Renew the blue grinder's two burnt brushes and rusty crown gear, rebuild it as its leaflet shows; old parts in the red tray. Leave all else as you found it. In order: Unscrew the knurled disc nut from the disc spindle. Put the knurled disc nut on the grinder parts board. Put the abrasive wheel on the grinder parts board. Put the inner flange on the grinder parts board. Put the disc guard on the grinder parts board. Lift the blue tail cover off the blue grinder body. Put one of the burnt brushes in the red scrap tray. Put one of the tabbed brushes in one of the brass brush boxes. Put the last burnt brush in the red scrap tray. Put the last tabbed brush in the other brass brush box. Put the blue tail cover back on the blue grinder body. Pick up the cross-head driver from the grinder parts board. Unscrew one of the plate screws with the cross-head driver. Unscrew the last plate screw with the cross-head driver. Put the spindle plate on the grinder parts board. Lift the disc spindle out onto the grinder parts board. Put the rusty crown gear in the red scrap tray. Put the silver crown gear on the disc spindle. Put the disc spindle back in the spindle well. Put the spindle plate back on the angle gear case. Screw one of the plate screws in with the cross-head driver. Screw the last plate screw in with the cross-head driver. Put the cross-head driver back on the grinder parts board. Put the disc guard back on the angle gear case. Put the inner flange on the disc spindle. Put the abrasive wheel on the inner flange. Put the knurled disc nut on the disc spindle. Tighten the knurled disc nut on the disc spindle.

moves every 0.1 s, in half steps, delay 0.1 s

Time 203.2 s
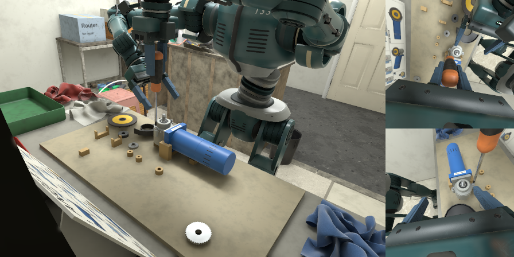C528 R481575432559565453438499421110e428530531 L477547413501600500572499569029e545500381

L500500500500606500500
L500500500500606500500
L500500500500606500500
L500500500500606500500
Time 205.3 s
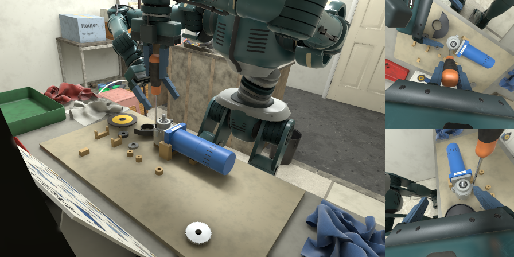C528 R481575432559565453438499421110e428530530 L478549413501600499596499471029e544504380

L500502500500394500500
L500502500500394500500
L500502500500394500500
L500502502500394500500
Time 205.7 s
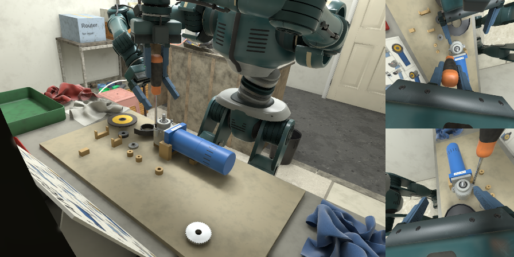C528 R481575432559565453438499421110e428530530 L477549413501600499587499548029e545502380

L500502502500394500500
L500502500500394500500e505482503
L500502500500394500500
L500502500500394500500
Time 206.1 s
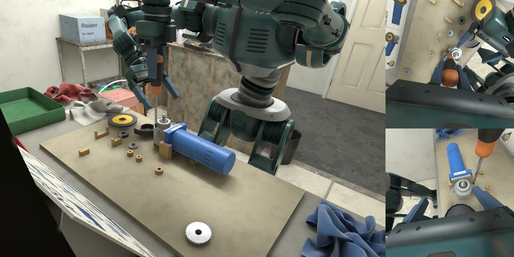C528 R481575432559565453438499421110e428530530 L477549413501600500516499599029e546498381

L500502500500394500500
L500502502500394500500
L500504502500394500500
L498504500500394500500
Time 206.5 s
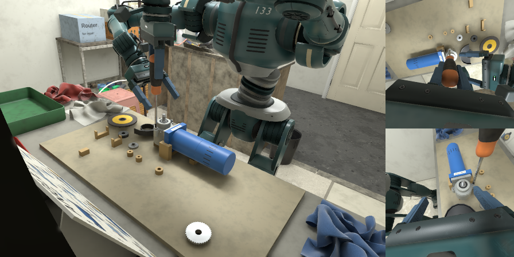C528 R481575432559565453438499421110e428530530 L477549413501600501448499586029e546495382

L498504500500394500500
L500504500500394500500e503476510
L500504500500396500500
L500504500500396500500
